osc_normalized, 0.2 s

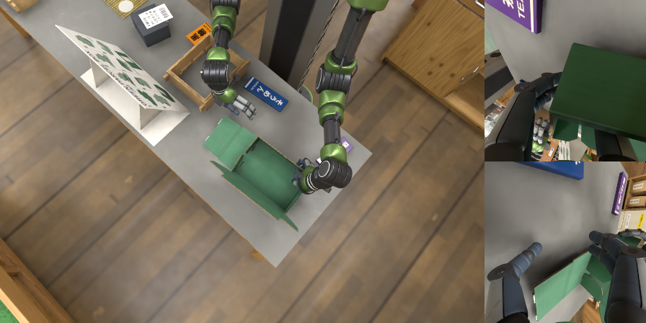R 372 48 54, -8 69 -72, 1 72 69, 72, tips 0 -45 145, 12 44 146, -12 44 147. L 445 329 60, -42 -35 -84, 90 -4 -44, 0, tips 0 6 144, 12 -6 145, -12 -9 144. Base. Camera 837 281 1167, -26 -12 -96, -54 84 5

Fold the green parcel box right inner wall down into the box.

[0.028, -0.003, -0.009, 0.000, 0.000, 0.000, -0.15, 0.000, 0.000, 0.000, 0.000, 0.000, 0.000, 0.000, 0.000, 0.000, 0.000, 0.000, 0.000, 0.000, 0.000, 0.000, 1.00, 0.000, 0.000, 0.000, 0.000, 0.000, 0.000, 0.000, 0.000, 0.000, 0.000, 0.000, 0.000]
